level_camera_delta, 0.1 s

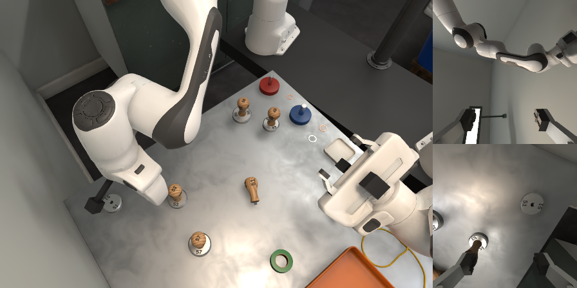R -199 683 263, -1 100 -6, -83 3 56, 76. L 237 541 261, -76 -44 48, -65 47 -59, 76. Camera 796, 0 88 48, 100 0 0

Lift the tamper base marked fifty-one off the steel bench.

R458518497496501504500 L499499500537521477500
